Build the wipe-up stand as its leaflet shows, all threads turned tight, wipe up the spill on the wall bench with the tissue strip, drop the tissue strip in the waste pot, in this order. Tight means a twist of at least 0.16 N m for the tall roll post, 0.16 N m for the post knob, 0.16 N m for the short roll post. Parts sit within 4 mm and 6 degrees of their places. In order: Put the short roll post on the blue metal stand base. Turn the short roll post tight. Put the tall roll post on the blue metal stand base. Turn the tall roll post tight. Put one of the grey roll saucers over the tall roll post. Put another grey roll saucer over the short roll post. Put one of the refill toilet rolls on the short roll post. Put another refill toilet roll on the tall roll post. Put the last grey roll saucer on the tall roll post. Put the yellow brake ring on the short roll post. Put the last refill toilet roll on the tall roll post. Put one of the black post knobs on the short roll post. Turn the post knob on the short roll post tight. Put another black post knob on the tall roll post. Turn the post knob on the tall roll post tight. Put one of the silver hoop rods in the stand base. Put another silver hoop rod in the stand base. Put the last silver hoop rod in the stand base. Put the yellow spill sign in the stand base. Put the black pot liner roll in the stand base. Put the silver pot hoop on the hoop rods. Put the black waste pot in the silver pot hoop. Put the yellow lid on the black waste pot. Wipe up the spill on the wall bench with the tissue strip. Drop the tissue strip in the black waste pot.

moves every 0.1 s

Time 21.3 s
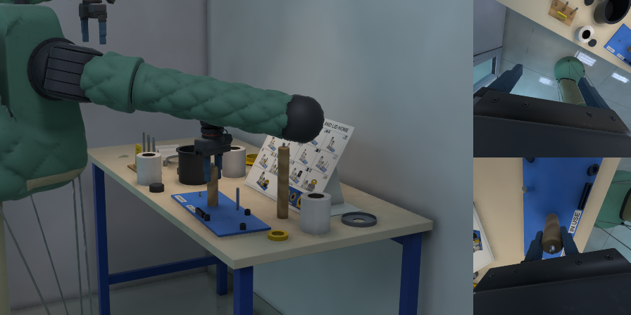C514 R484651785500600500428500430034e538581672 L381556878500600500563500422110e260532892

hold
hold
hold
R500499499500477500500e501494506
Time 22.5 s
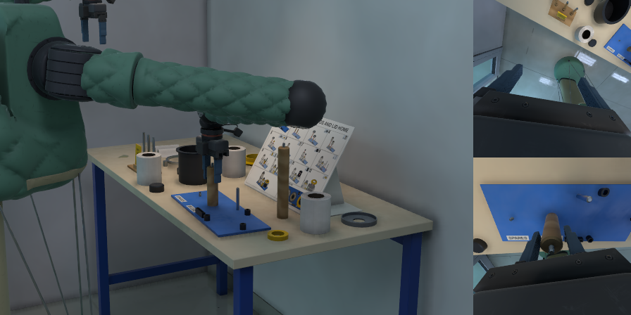C514 R484651785500600500568500426046e539572674 L381556878500600500563500422110e260532892

R500498499500441500500e502488507
R500499499500442500500
R500498499501442500500e501489506
R500498498501441500500
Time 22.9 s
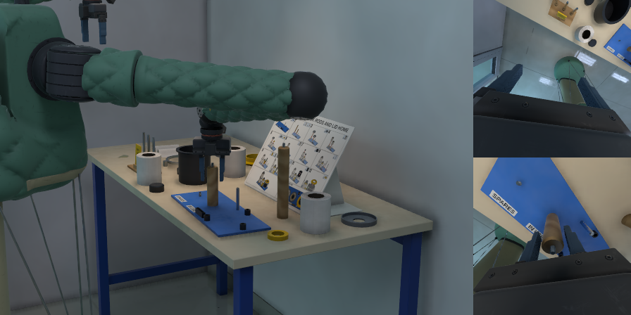C514 R484651785500600500600500501046e540567676 L381556878500600500563500422110e260532892

R500499498500442500500
R500500498500442500500e501491506
R500499499500443500500
R500498499500442500500e501488507
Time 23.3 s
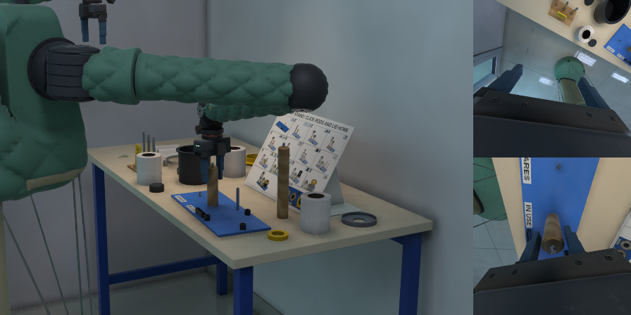C514 R484651785500600500566500575046e540563677 L381556878500600500563500422110e260532892

R500498499500442500500
R500499499500441500500
R499499499500441500500e501490507
R499498499500441500500
